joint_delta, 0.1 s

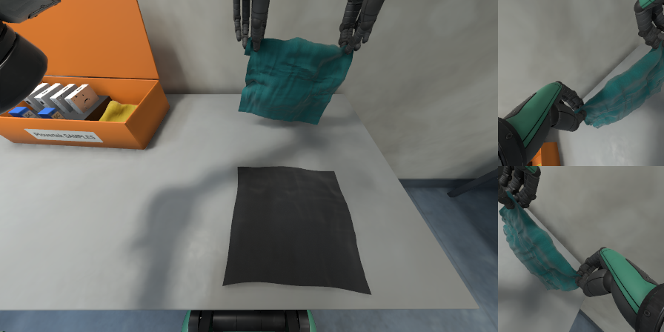R joints 106 47 -61 86 73 -87 22, 637 -225 227, -2 -1 -100, 97 23 -3, 0, tips 15 44 122, 18 58 125, 3 55 124, -13 52 121, -27 53 109. L joints 118 14 -77 72 69 -85 47, 644 -18 229, 0 2 -100, -99 17 1, 0, tips 15 -45 121, 19 -58 125, 4 -56 124, -13 -53 122, -27 -55 110. Torso joints 142. Base. Head 0 38. Camera 197 0 369, 60 0 -80, 0 -100 0

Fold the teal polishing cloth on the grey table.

R521476505462503484480500t505527485i501480492m501494497r500500500l500500500 L516485511463507488478500t504476487i500518493m500507497r500499499l500500500 B500500500 E501500
